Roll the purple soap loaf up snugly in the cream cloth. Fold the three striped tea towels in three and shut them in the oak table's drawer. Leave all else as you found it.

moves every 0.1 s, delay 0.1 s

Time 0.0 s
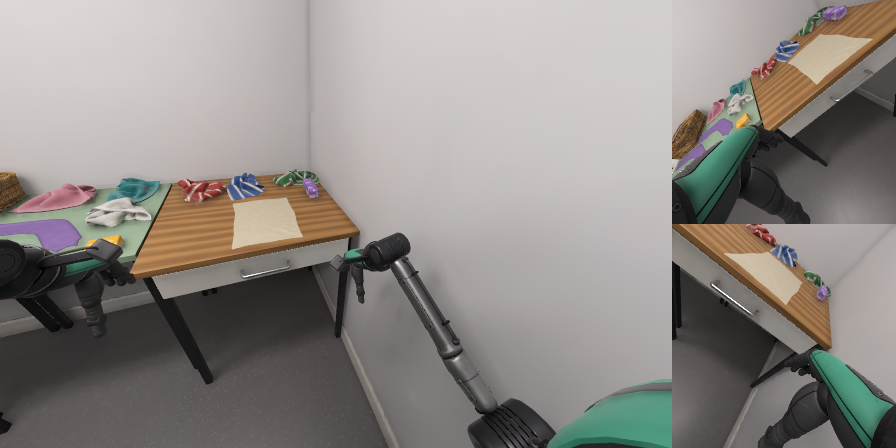C532 R519618359501600499465501594096t515488623i521606624m504606625r487607622l472604602e571604273 L403592315499600499535500406096t515512623i521394624m504394625r487393622l472396602e414596227 E480524

hold
E508510
E526535
E549566
E567590
E570595
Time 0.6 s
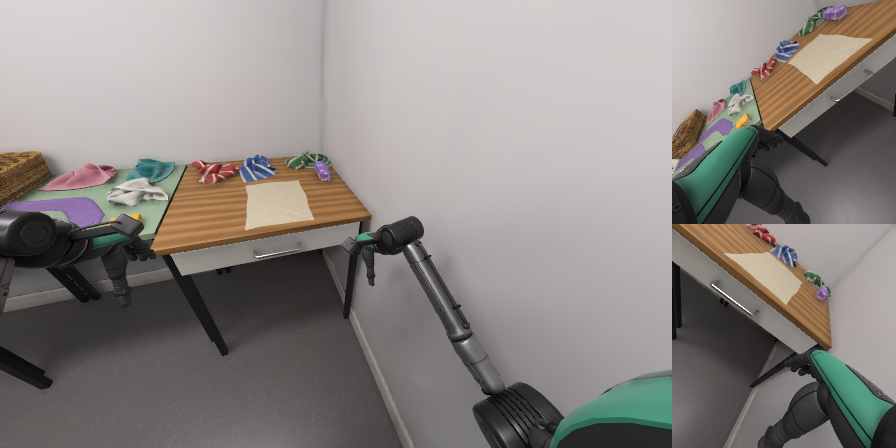C539 R529615358501600499472501596096t515488623i521606624m504606625r487607622l472604602e574601268 L411590324499600499528500404096t515512623i521394624m504394625r487393622l472396602e415594235 E484531

E557577
hold
hold
hold
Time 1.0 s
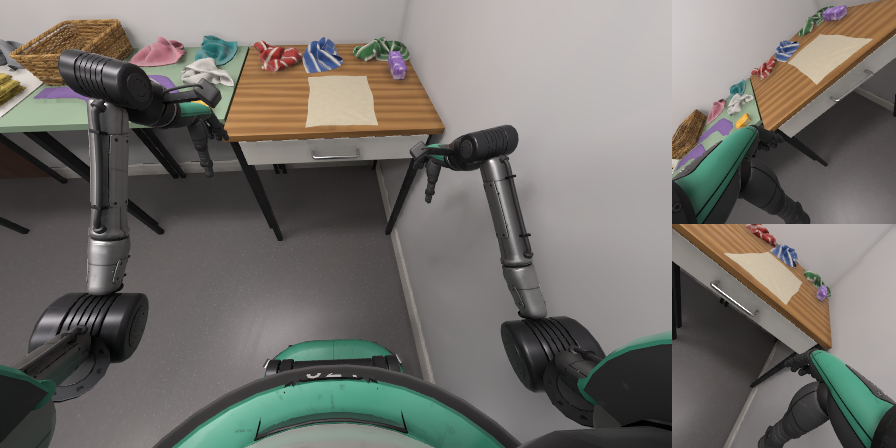C559 R561608352500600499497501600096t515488623i521606624m504606625r487607622l472604602e582594254 L437583348499600500504500400096t515512623i521394624m504394625r487393622l472396602e419587261 E499550

hold
hold
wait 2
R500497500 L500497500
R500490500e501491500 L500490499e499491499
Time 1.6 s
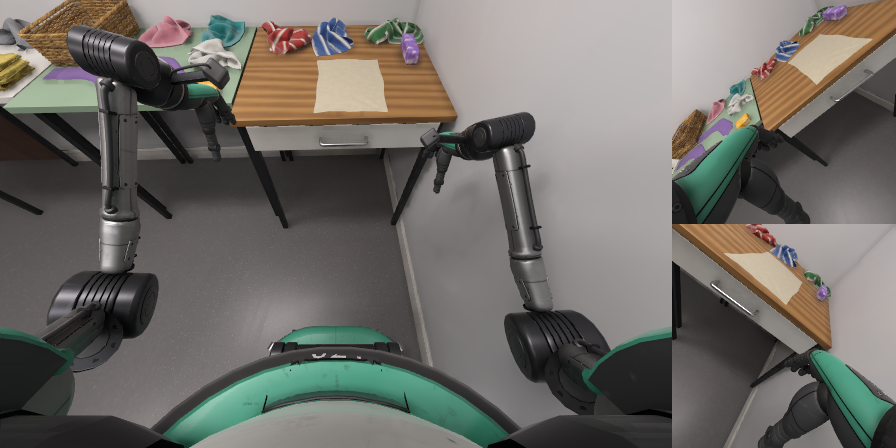C560 R563608351500600499499501600096t515488623i521606624m504606625r487607622l472604602e583594253 L439582350499600500502500400096t515512623i521394624m504394625r487393622l472396602e420586263 E500552

R500481500501500500500e502480498 L500481499501500500500e498480497
R500473500e502472498 L500473499e498472497
R500471498e501472500 L500471499e499471499
R500474499e500474500 L500475500e500473499
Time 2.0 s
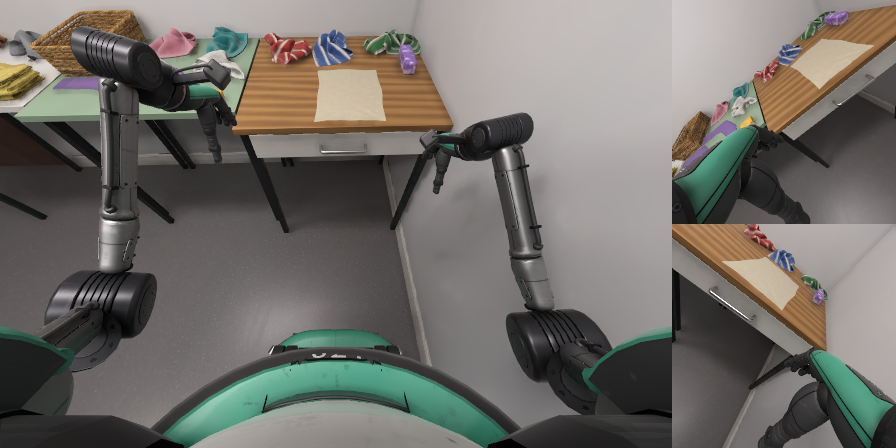C559 R563607354500600500499500600096t515488623i521606624m504606625r487607622l472604602e583593255 L439581352499600501502501400096t515512623i521394624m504394625r487393622l472396602e419585265 E500552

R500479501e500475499 L500479501e500475497
R500482501e500476498 L501482500e500476496
R501483500e500476497 L500482500e500476496
R500486499e500477496 L500486500499500500500e500478494
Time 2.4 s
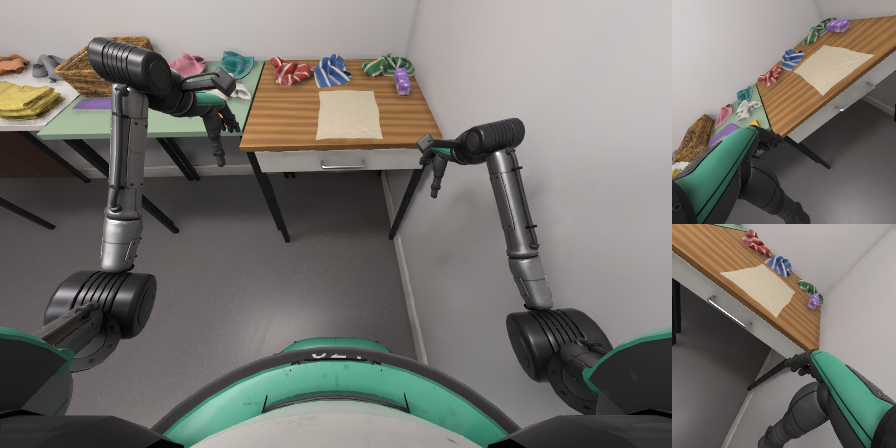C557 R563607358500600500499500600096t515488623i521606624m504606625r487607622l472604602e583593259 L439582356499600500502500400096t515512623i521394624m504394625r487393622l472396602e419585268 E500552

R500494499499500500500e500485496 L500494500e500486495
hold
hold
hold
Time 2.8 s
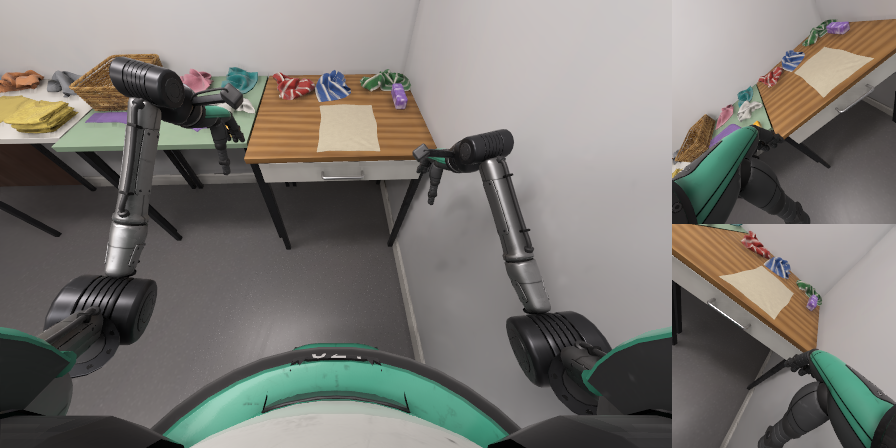C555 R563611360500600499499501600096t515488623i521606624m504606625r487607622l472604602e583594260 L439586358499600499502499400096t515512623i521394624m504394625r487393622l472396602e419586269 E500552

L500498500
hold
B501500500
B504500500
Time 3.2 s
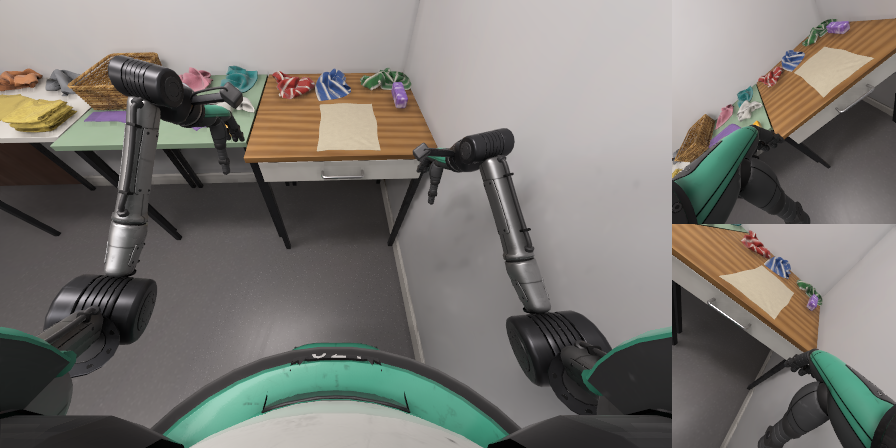C555 R563611360500600499499501600096t515488623i521606624m504606625r487607622l472604602e583593260 L439585358499600499502500400096t515512623i521394624m504394625r487393622l472396602e419585268 E500552

B508501500
B512501500
B516501500
B519501500
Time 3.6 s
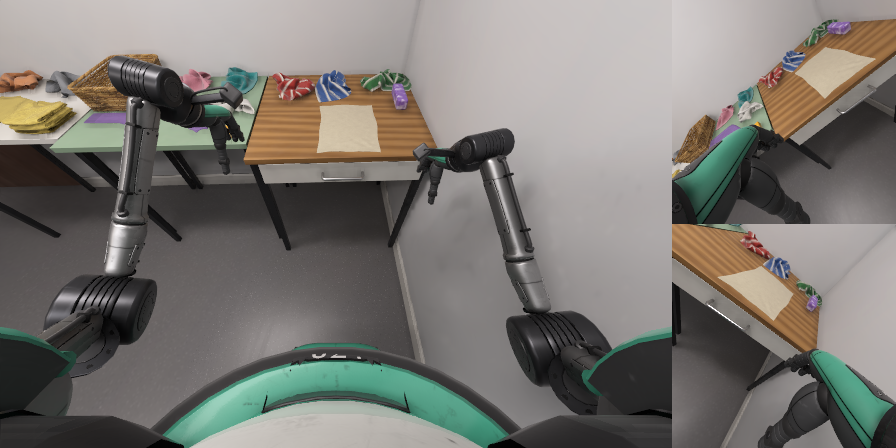C555 R563611360500600499499501600096t515488623i521606624m504606625r487607622l472604602e583594260 L439585358499600500502500400096t515512623i521394624m504394625r487393622l472396602e419585269 E500552

B522502500
B525502500
B528502500
B531502500
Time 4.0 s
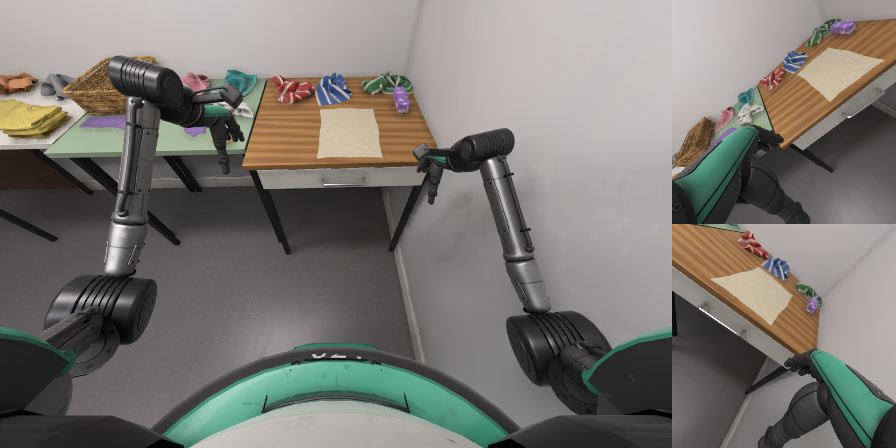C555 R563611360500600499499501600096t515488623i521606624m504606625r487607622l472604602e583593260 L439585358499600500502500400096t515512623i521394624m504394625r487393622l472396602e419585269 E500552

B534503500
B537503500
B538503500
B540503501
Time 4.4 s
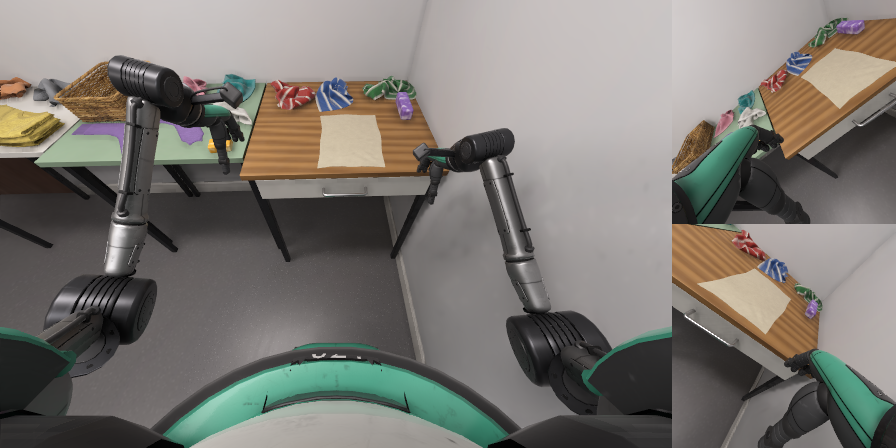C555 R563611360500600499499501600096t515488623i521606624m504606625r487607622l472604602e583593260 L439585358499600500502500400096t515512623i521394624m504394625r487393622l472396602e419585269 E500552

R500500500 B542503501
B544503500
B544503500
B545503500
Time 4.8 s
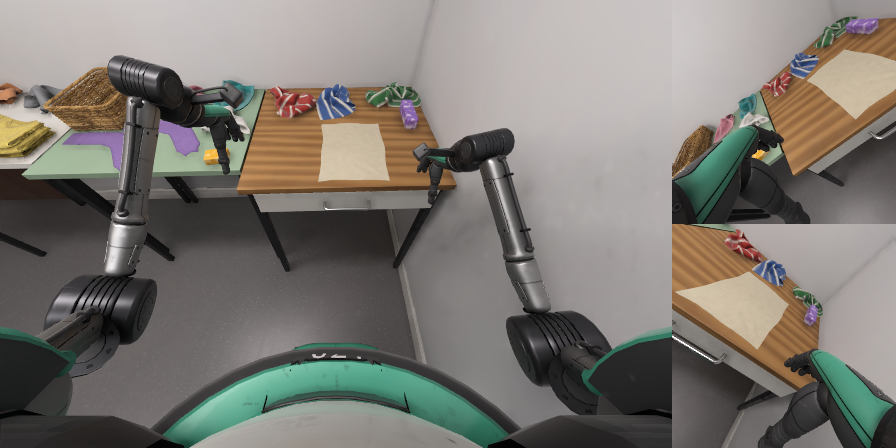C555 R563611360500600499499501600096t515488623i521606624m504606625r487607622l472604602e583593260 L439585358499600500502500400096t515512623i521394624m504394625r487393622l472396602e419585269 E500552

B546503500
B547503500
B546504500
B546504500
